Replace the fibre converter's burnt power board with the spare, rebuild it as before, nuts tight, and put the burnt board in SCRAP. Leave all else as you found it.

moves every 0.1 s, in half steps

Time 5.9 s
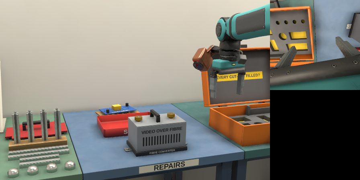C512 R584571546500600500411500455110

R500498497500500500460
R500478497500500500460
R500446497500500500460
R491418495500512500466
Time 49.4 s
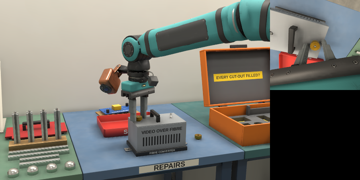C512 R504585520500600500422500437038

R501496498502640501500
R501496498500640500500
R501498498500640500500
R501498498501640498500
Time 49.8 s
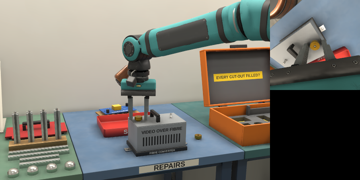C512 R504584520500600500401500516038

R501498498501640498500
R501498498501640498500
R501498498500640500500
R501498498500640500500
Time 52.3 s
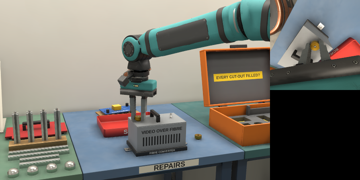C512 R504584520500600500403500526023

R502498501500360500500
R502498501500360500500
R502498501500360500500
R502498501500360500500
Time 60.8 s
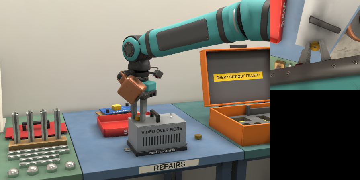C512 R504585520500600500583500445024

R503496500500360500500
R503496500500360500500
R503496500500360500500
R503496500500368500500
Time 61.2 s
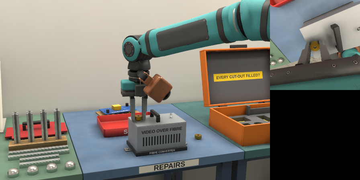C512 R504585520500600500597501524024

R503496500501406498500
hold
R503496500501484498500
hold
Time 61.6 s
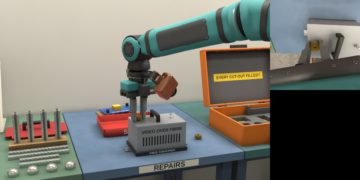C512 R504585520500600500585500553024

hold
R503496500500546500514
R503496500500594500500
R503496500500630500500
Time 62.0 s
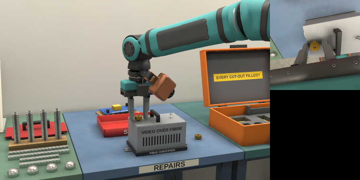C512 R504584520500600500597500524038

R501498498501638498500
R501498498500640500500
R501498498500640500500
R503498500500640500500
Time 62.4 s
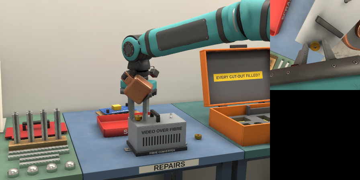C512 R504584520500600500583500444038

R503498500500640500500
R501498498502640501500
R501498498502640501500
R503496497502640501500
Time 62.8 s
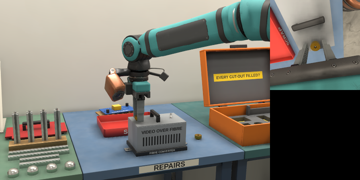C512 R504584520500600500515500401038

R503498497500640500500
R501498498500640500500
R501498498500640500500
R501498498502640501500
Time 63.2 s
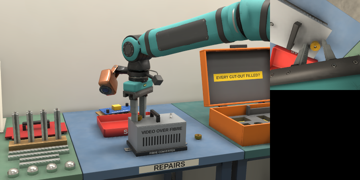C512 R504584520500600499437500423038

R503496500502640501500
R503496500503640500500
R501498498501640498500
R501498498500640500500
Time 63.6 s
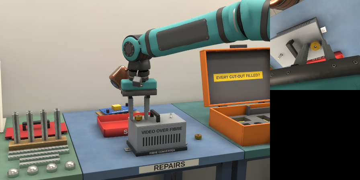C512 R504584520500600500400500495038

R501498498500640500500
R503498497500640500500
R503498497501640498500
R501498498501640498500
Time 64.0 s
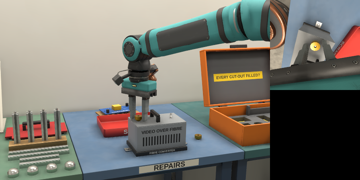C512 R504584520500600500422500563038

R501496498501640498500
R501498498500640500500
R501498498500640500500
R503498500500640500500
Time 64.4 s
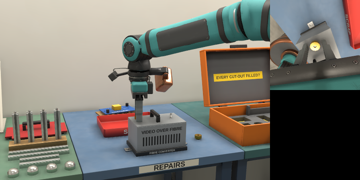C512 R504584520500600500505500600038

R503498500500632500500
R501498498500594500500
hold
hold
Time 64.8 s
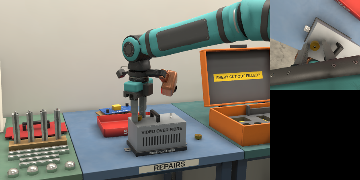C512 R504584520500600500554500584038

hold
hold
R503496500500454500462
R503496500500408500500
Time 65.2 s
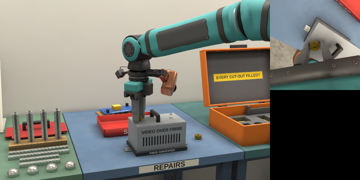C512 R504584520500600500543500590025

R503496500500372500500
R503496500500362500500
R501496498500360500500
R501496498500360500500
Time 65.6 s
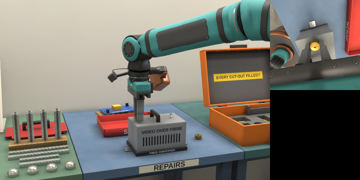C512 R504584520500600500474500597024

R503496497500360500500
R503496497500360500500
R503496497500360500500
R503496497498360499500
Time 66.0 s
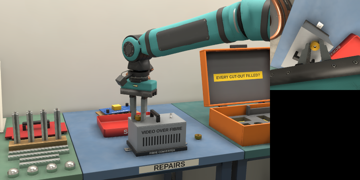C512 R504584520500600501407500536024

R503496497498360499500
R503496497498358499500
R504496498500358500500
R504496498500360500500
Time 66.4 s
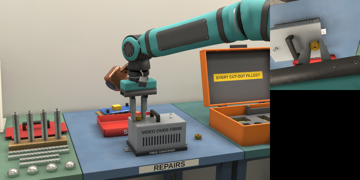C512 R504584520500600501411500454024

R505496497498360499500
R505496497498360499500
R505496497498360499500
R505496497498360499500
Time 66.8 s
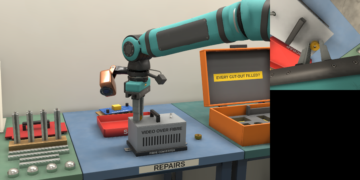C512 R504584520499600500474500404024

R505496497498360499500
R504496498498360499500
R506496499498360499500
R506496499500360500500
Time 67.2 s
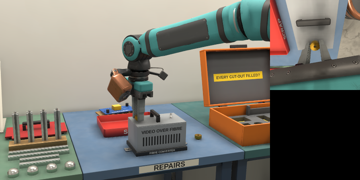C512 R504584520499600500554500416024

R506496499501360498500
R506496499501360498500
R506496499501360498500
R506496499501360498500
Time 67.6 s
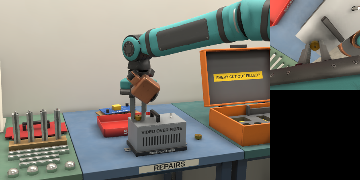C512 R504584520500600500599500483024

R504496501501360498500
R504496501500368500500
R503496500500406500500
hold
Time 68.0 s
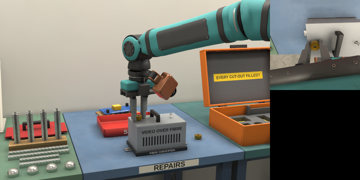C512 R504584520500600500586500550024

R503496500501484498500
hold
hold
R503496500500546500514
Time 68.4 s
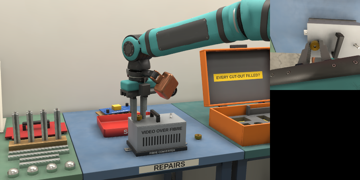C512 R504584520500600500585500553024

R503496500500594500500
R503498500500630500500
R503498500501638498500
R501498498500640500500
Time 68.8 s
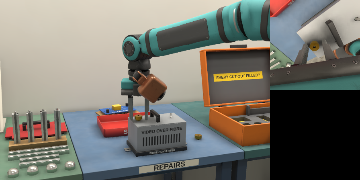C512 R504584520500600500599500483038

R501498498500640500500
R501498498500640500500
R503498500500640500500
R501498498502640501500
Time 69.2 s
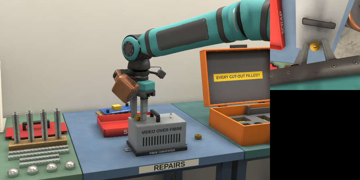C512 R504584520501600500562499422038

R501498498502640501500
R501496498502640501500
R503496500500640500500
R503498500500640500500
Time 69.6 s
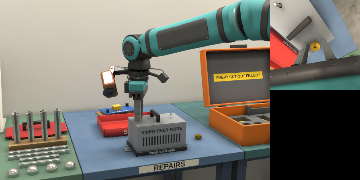C512 R504584520500600500473500404038

R501498498500632500500
R500498500502594501500
hold
R501498498502516501500
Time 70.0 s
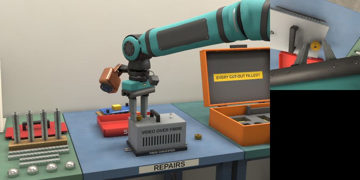C512 R504584520500600500429500429038

hold
hold
hold
R503496500500452500462
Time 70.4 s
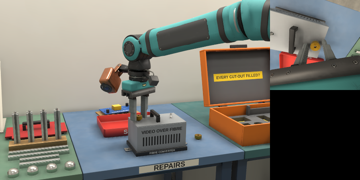C512 R504584520500600500429500429038

R503496500500406500500
R501496498500372500500
R503496500500362500500
R503494500500360500500
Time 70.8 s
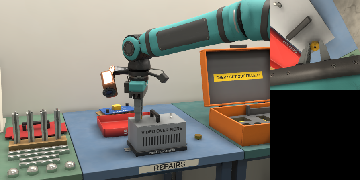C512 R504584520500600500494500400023

R503494500500360500500
R503494500500360500500
R503492500500360500500
R503492500500360500500
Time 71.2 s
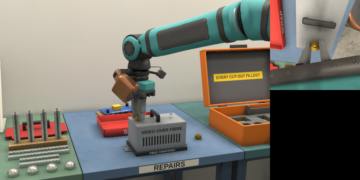C512 R504584520500600500570500428023

R503492500500360500500
R503490500500360500500
R503490500500360500500
R503490500500358500500
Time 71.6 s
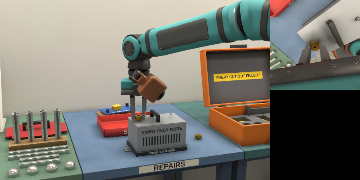C512 R504584520500600499600500504023

R503490500501366498500
R503496500501406498500
R503498500501452498500
hold
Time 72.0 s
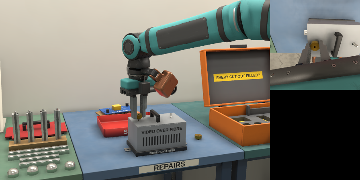C512 R504583520500600500585500553023

hold
hold
R504476498500508500500
R513458500500522500500
R540448508500558500500
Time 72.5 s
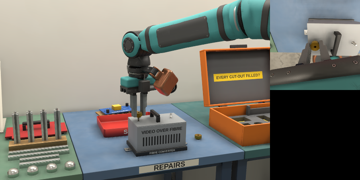C512 R504580520500600500587500549023

R570456516500592500500
R593472523500616500500
R605486524500622500500
R609496525500624500500
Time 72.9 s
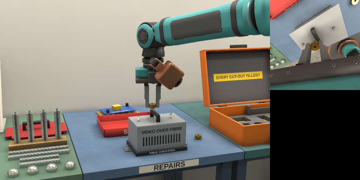C512 R518575523500600500600500491023

R610502527500624500500
R609502528501626498500
R609504525501626498500
R609504525501626498500
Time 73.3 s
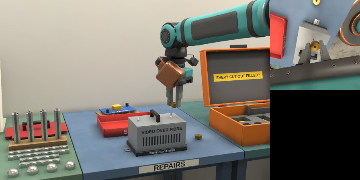C512 R537575528500600500567500426023

R607508524501626498500
R605518524500624500500
R597534524500624500500
R577558520501624498500
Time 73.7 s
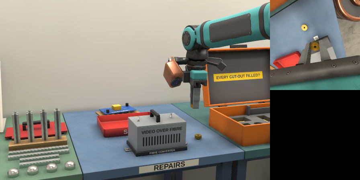C512 R554578533499600499499499400023

R555580512501626498500
R529598506501626498500
R513604500501624498500
R503604500501620498500
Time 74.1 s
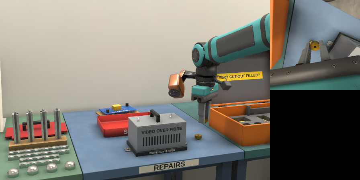C512 R562594535500600500431500428023

R500596497501608498500
R500576497502576501500
R500552497502540501500
R500526497
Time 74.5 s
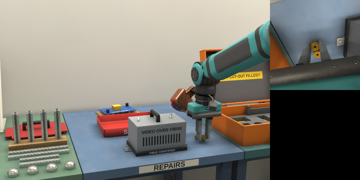C512 R562608534500600500405500470023

R500510497500502500521
hold
hold
hold
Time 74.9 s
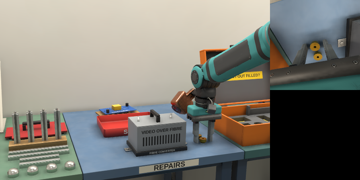C512 R562610534500600500404500471044

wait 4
R498498499
hold
hold
hold
R501482498
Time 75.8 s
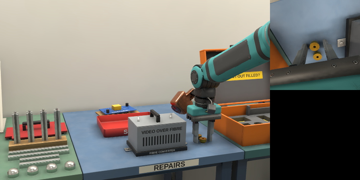C512 R561610534500600500404500471044

R501460498
R501424498
R497396497500500500497
R481378495500500500497
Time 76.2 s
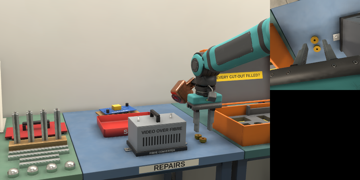C512 R561597534500600500404500471041

R461380488
R430400481
R404422475
R384444471
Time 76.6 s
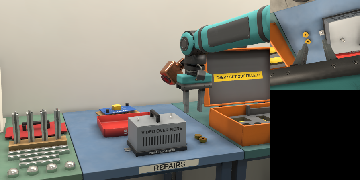C512 R549581531500600500404500471041

R375458469
R372466467
R373476468
R389504471
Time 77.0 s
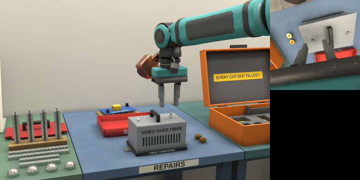C512 R527575526500600500404500471041

R411536476
R446554484
R475552490
R494534498
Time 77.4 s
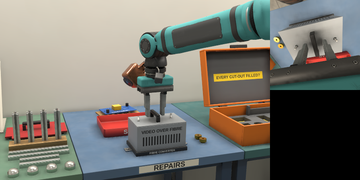C512 R518583524500600500404500471041

hold
hold
hold
R501498498500500500460
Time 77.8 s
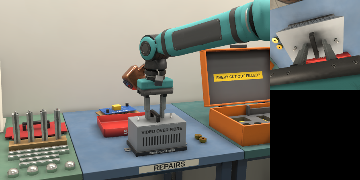C512 R518584524500600500404500471037

hold
hold
hold
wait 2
R501480498
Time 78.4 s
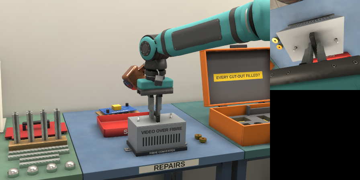C512 R518584524500600500404500471012

R501460498
R501434498
R501416498
R501410498
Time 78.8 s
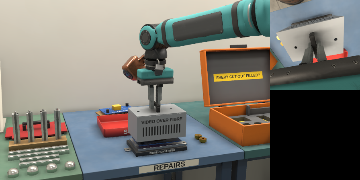C512 R518574524500600500404500471012

R501408498
R501410498
R495412496
R466428488
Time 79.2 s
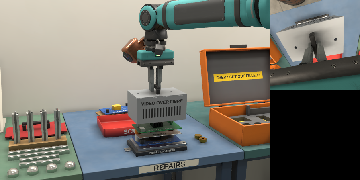C512 R517559524500600500404500471012

R432446475
R400470464
R384484458
R378492456
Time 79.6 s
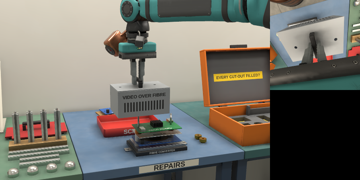C512 R501554518500600500404500471012

R376496455
R376504455
R381516456
R396542463
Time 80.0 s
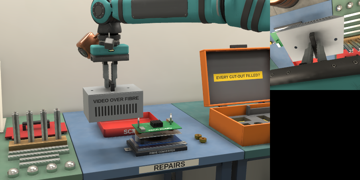C512 R479556511500600500404500471012

R416570469
R448598481
R478614489
R498616496
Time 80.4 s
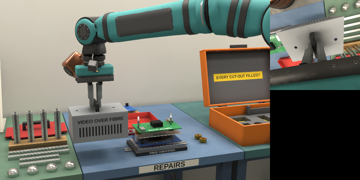C512 R470573508500600500404500471012

R504606498
R504580498
R503554500
R503526500
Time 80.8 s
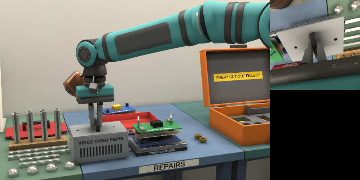C512 R470587508500600500404500471012

R504510498500500500531
hold
R503498500
hold
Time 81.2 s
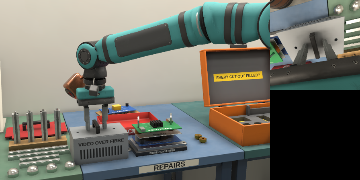C512 R470588507500600500404500471043

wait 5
R504498498
hold
hold
R503496500
hold
hold
R503472500
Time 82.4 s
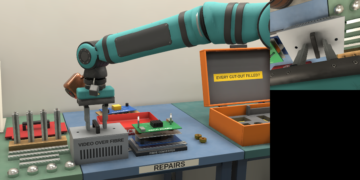C512 R471588508500600500404500471043

R509450502
R541438513
R579446527502500501510
R613462536
